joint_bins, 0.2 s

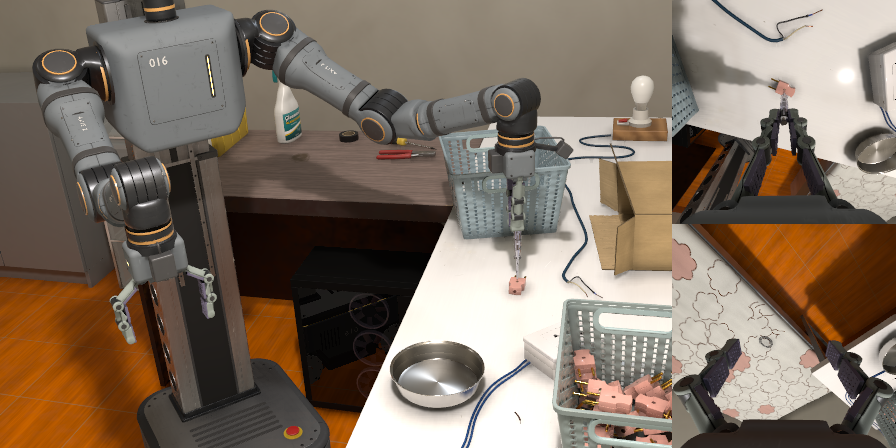R joints 56 0 60 0 -116 0, 641 -216 191, 0 0 -100, 0 100 0, 106. L joints 49 29 58 19 -110 -130, 588 454 149, -1 0 -100, 91 -42 0, 11. Torso joints 675. Camera 1676 -406 806, -82 38 -42, 45 89 -9

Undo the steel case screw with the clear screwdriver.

128 128 128 128 128 128 255 127 128 128 129 129 128 5 128
